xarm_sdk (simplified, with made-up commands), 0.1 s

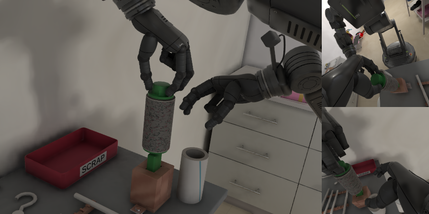R 478 5 888, 32 67 -67, 90 -43 0, 69, tips 15 5 125, 24 89 126, 6 89 125, -10 40 66, -22 39 60. L 519 91 959, 1 0 -100, 92 39 1, 26, tips 12 -24 124, 24 -64 125, 6 -67 125, -10 -43 56, -22 -42 51. Base. Camera 163 641 1188, 50 -78 -38, -82 -57 10
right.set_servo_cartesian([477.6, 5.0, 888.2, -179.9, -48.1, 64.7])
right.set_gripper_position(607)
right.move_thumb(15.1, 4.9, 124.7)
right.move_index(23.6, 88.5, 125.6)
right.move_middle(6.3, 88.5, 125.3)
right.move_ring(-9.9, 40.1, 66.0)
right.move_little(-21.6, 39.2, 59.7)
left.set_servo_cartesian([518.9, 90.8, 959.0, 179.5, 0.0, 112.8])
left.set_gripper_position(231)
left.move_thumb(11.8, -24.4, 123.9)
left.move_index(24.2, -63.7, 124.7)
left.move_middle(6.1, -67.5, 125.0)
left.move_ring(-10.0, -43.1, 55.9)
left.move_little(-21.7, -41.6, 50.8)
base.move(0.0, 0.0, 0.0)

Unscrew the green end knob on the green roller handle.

right.set_servo_cartesian([477.9, 4.8, 887.6, -179.9, -48.0, 64.6])
right.set_gripper_position(610)
right.move_thumb(15.3, 4.6, 124.7)
right.move_index(23.8, 88.0, 125.6)
right.move_middle(6.3, 88.7, 125.3)
right.move_ring(-9.8, 40.2, 66.5)
right.move_little(-21.3, 39.2, 60.4)
left.set_servo_cartesian([519.0, 91.2, 958.8, 179.5, 0.0, 142.1])
left.set_gripper_position(95)
left.move_thumb(14.2, -39.6, 120.4)
left.move_index(23.1, -57.6, 122.9)
left.move_middle(6.4, -59.4, 123.0)
left.move_ring(-10.1, -43.4, 55.7)
left.move_little(-21.3, -41.6, 50.7)
base.move(-0.1, 0.0, 0.0)
